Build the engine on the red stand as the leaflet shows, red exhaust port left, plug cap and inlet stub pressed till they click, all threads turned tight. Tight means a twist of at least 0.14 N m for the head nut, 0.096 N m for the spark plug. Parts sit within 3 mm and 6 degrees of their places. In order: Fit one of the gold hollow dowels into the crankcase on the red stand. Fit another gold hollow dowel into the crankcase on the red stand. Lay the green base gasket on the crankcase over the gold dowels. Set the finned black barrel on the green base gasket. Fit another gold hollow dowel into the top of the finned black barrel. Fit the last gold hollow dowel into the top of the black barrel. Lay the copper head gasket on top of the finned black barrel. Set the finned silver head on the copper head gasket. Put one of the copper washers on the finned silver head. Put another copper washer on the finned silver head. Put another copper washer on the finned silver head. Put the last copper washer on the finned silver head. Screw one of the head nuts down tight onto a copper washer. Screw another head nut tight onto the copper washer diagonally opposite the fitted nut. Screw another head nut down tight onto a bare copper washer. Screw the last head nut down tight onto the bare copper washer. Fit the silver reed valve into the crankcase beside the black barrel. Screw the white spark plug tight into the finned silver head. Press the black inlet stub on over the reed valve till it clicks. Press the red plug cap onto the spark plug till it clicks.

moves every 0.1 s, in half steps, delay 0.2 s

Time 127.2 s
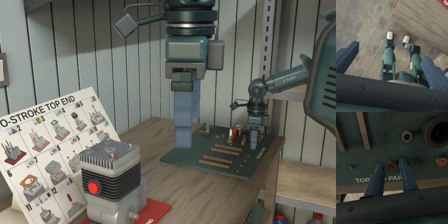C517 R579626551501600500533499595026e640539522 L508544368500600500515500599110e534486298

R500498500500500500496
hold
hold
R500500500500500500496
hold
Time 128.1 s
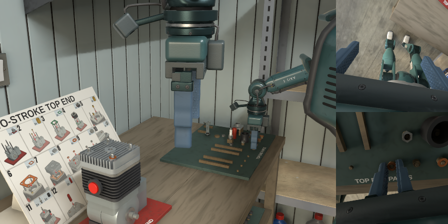C517 R579626551501600500533499595015e640539522 L508544368500600500515500599110e534486298

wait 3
R500482500
R496466498
R482462487
R464464474
R443462460e476496515
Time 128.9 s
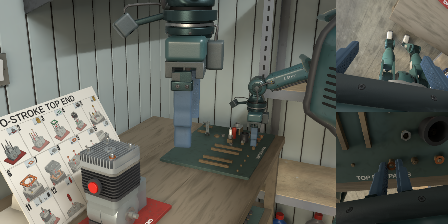C517 R579623550501600500533499595015e641538522 L508544368500600500515500599110e534486298

R429458449499498499500e463496522
R418452440e445474533
R411450433
R411452427500498500500
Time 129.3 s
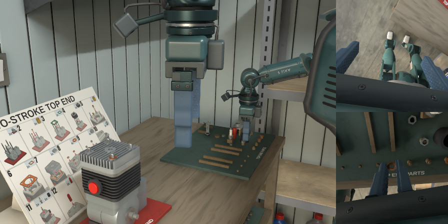C517 R568615543501600500532499595015e636537525 L508544368499600500515500599110e534485298

R413452426
R413452423499498501500
R414454422
R417456416499498499500
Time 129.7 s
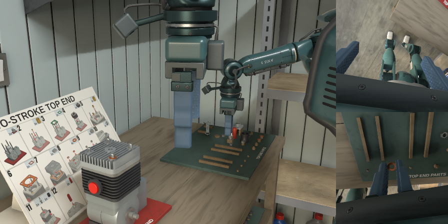C517 R549604528501600501531499595015e621531532 L508544368500600500515500599110e534485298

R420458413
R421462412500498500500e390456495
R423464410
R424464409
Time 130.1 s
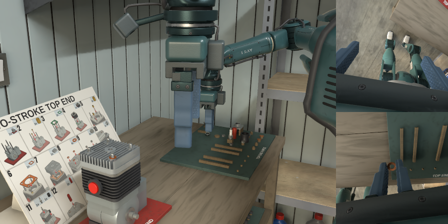C517 R533595513502600501530499595015e599523535 L508544368499600500515500599110e534485298

R429466405497498500500
R430468404
R432468402500498500500e398466448
R430468401
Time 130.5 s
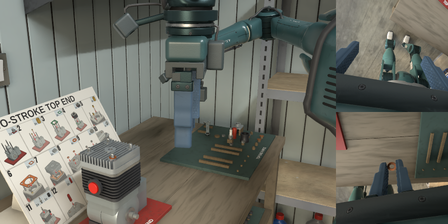C517 R514586491501600501529499596015e575515530 L508544368499600500515500599110e534485298

R430468401500498500500
R432470402
R432470402499498501500
R433470404
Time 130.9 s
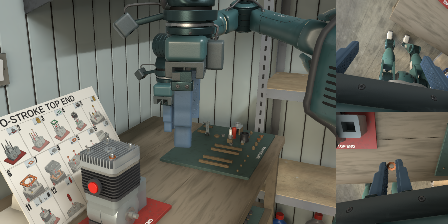C517 R501580472502600501528498596015e554509517 L508544368499600500515500599110e534485298

R437472411e438484415
R445482422500498500500e450490421
R456492440
R474510464
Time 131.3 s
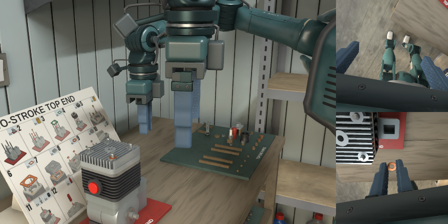C517 R487574452502600501527499596015e538506499 L508544368500600500515500599110e534485298

R489522486
R497520497
R500508500
hold
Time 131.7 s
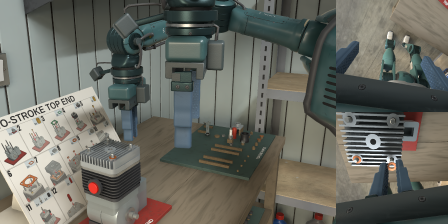C517 R479574441502600501526498596015e532507490 L508544368500600500515500599110e534485298

hold
R499504501
R499510501500500503500
R500512500
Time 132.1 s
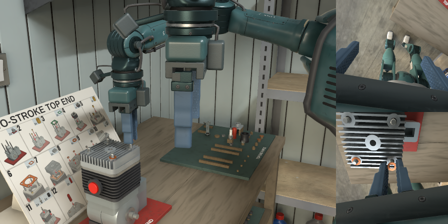C517 R479575441501600501526499596015e532508490 L508544368500600500515500599110e534485298

R501508501
R501506501
R500506500
R500510500
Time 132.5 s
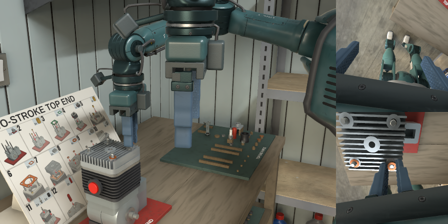C517 R479577441500600501526499596015e532509490 L508544368500600500515500599110e534485298

R500508500
R500504500
R500502500
hold
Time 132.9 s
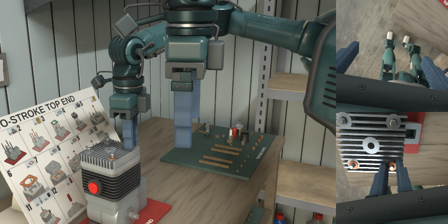C517 R479579441500600501526499596015e532509491 L508544368500600500515500599110e534485298

hold
R500500500500500500510
R500500500500500500508
hold
hold
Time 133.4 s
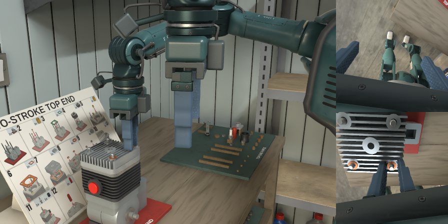C517 R479579441500600501526499596023e532510490 L508544368500600500515500599110e534485298

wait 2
R500480500
R501460504
R511452520
R525462537501498499500
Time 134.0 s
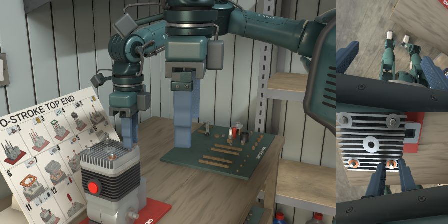C517 R479578441500600501526499596023e532509491 L508544368500600500515500599110e534485298

R538486563
R552512583500496500500
R561526599
R567530605499496499500
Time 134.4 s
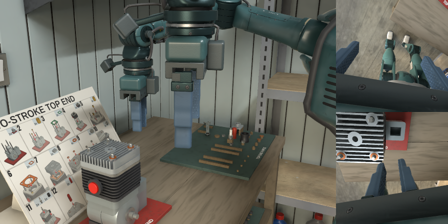C517 R485571451500600502526498597023e537505498 L508544368500600500515500599110e534485298

R567532605499496499500e586514581
R567532605500496500500
R567530605501496499500
R568530606501496499500
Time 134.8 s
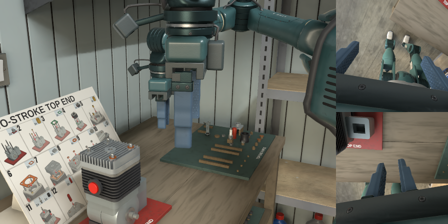C517 R497577470500600500523499597023e554508517 L508544369500600500515500599110e534486298

R571532604500496500500
R574532601500496500500
R575530599501496499500
R577530598501496499500
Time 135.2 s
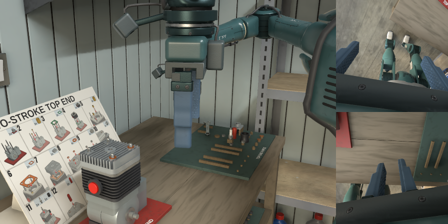C517 R514584495500600500519500598023e575515530 L508544368500600500515500599110e534486298

R578530597500496500500
R583530595500496500500
R585530593501496499500
R586530590501496499500
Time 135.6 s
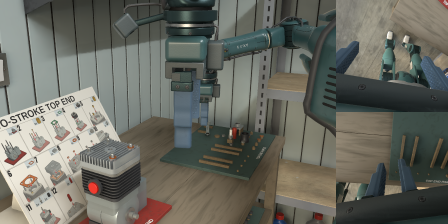C517 R528590513501600500517500599023e599523535 L508544368500600500515500599110e534486298

R587530588501496499500e594538477
R590530588500496500503
R593530586500496500500
R596530586501496499500
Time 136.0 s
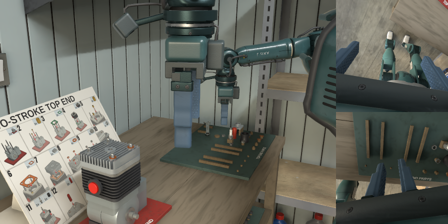C517 R550597535501600500513500599023e621531532 L508544368500600500515500599110e534486298

R594530584503496500500e559518469
R591530584503496500500e547520471
R589528581501496499500e536514477
R584528577501496499500e523510484
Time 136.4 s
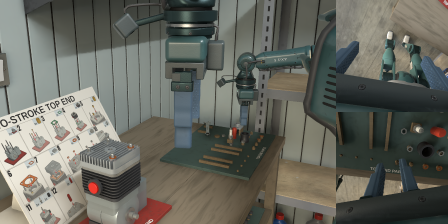C517 R570604553501600500511500599026e636536525 L508544368500600500515500599110e534485298

R569536561500496500500
R548544542
R525544523501498499500
R508536509
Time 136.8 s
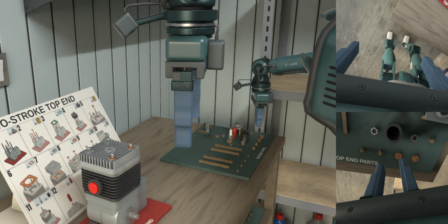C517 R587611567501600499508501600026e642539521 L508544368499600500515500599110e534485298

R500520503
hold
R499500499
hold
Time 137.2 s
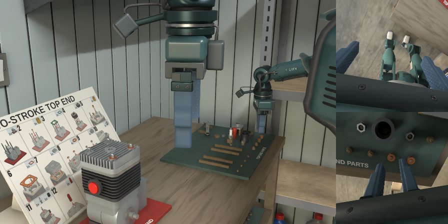C517 R589618569502600500507500600026e641539522 L508544368500600500515500599110e534485298

R500502500
R500514500
R499528499e497508500
R500532497e493514501
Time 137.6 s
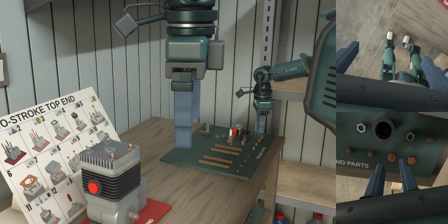C517 R589618569502600500507500600026e641539522 L508544368500600500515500599110e534485298

R500530500499500501500e493512501
R500526500e493502504
R500520500e494504503
R500510500e497504500
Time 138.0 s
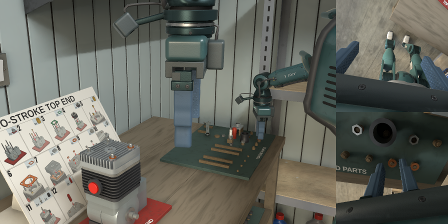C517 R589625569501600500507500600026e640541522 L508544368499600500515500599110e534485298

hold
hold
R500500500500500500496
hold
hold
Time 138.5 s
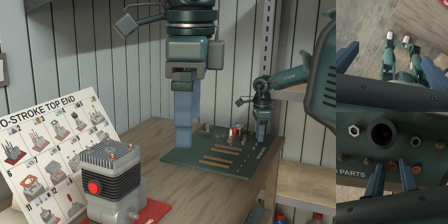C517 R589627569501600500507500600026e639541523 L508544368500600500515500599110e534485298

R500500500500500500496
hold
R500500500500500500496
hold
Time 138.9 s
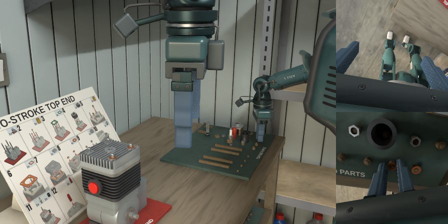C517 R589627569501600499507500600018e639541523 L508544368500600500515500599110e534485298

R500500500500500500496
hold
hold
hold
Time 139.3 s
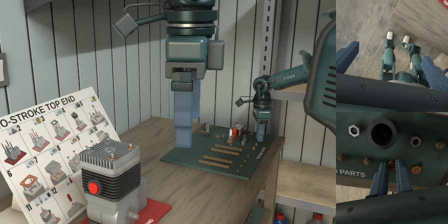C517 R589627569501600499507500600014e639541523 L508544368500600500515500599110e534485298

hold
R500482500
R496464498
R483456491500496500500
R465456481500492500500
R446450469500486500500
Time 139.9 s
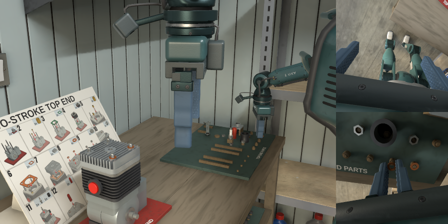C517 R588622569501600500507500600014e640540522 L508544368500600500515500599110e534485298

R430444459500482500500e486490511
R419440447500480500500e474492516
R414440441500480500500e464492520
R412442437499478499500
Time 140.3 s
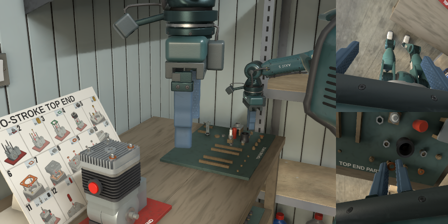C517 R576611561501600500496500600014e638538524 L508544368500600500515500599110e534485298

R413448431499478499500
R411452427500478500500
R414458424500478500500
R416462420499478501500
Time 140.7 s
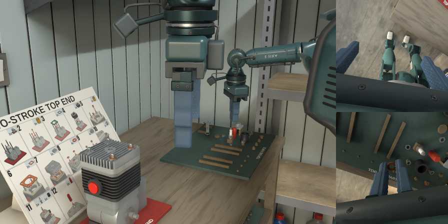C517 R557599548502600501480500598014e629534529 L508544368499600500515500599110e534485298

R417466416499478501500
R417470413500478500500
R419474412499478499500
R419478409499478499500
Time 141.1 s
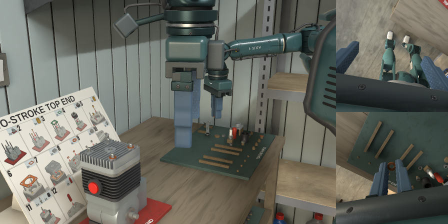C517 R538591531501600501465499594014e615528533 L508544368499600500515500599110e534485298

R419480409499478501500e398458495
R420480410499478501500e396456486
R420476410500480500500e392460476
R420478410500480500500e392468468
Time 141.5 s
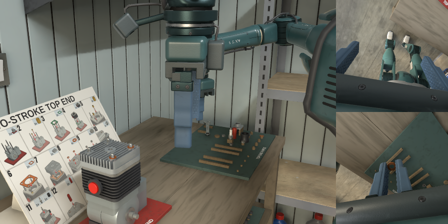C517 R523586514502600501452500587014e593521534 L508544368500600500515500599110e534485298

R420480410500478500500e395472459
R420480410499478501500e398476451
R419480409499478501500e401480442
R419478409499478501500e410480437
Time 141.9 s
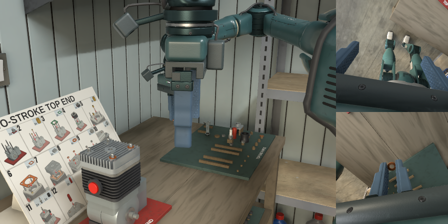C517 R504581492502600502437500578014e570513528 L508544368499600500515500599110e534485298

R419478409501478501500
R420478410501478501500
R420478410499478501500
R421480415499478501500
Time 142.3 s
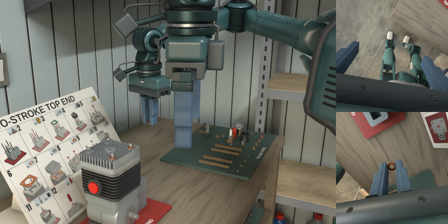C517 R486576473501600503425499566014e550509514 L508544368500600500515500599110e534485298

R426482419501480501500
R437490431501484501500
R450500445499488501500
R471514470499492501500
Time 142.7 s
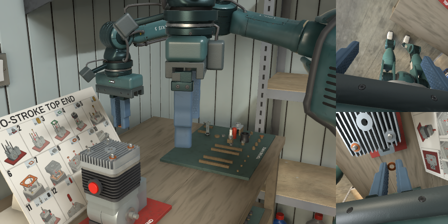C517 R472572457501600502417500555014e534509495 L508544368499600500515500599110e534485298

R489524488
R497518500
hold
R500500500
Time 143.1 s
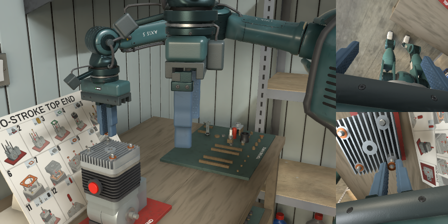C517 R465575449501600502413499550014e529512485 L508544368500600500515500599110e534485298

hold
R500500500
R500504500
R500510500
R500510500
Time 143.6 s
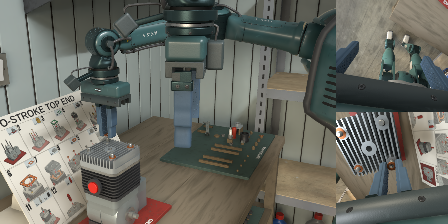C517 R465575449500600502413499550014e529513485 L508544368500600500515500599110e534485298

R500508500
R500506500
R500508500
R500508500
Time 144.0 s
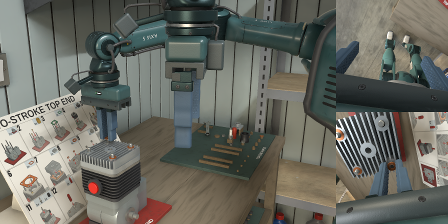C517 R465577449500600502413499550014e529514485 L508544368500600500515500599110e534485298

R500508500
hold
hold
hold
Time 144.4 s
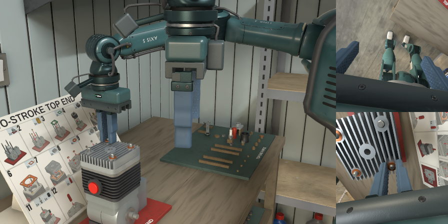C517 R465579449500600502413499550014e529514485 L508544368500600500515500599110e534485298

R500500500500500500510
R500500500500502500509
hold
R500500500500500500500
hold
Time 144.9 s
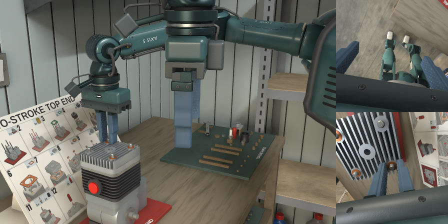C517 R465579449500600502414499550018e529514485 L508544368500600500515500599110e534485298

hold
hold
hold
hold
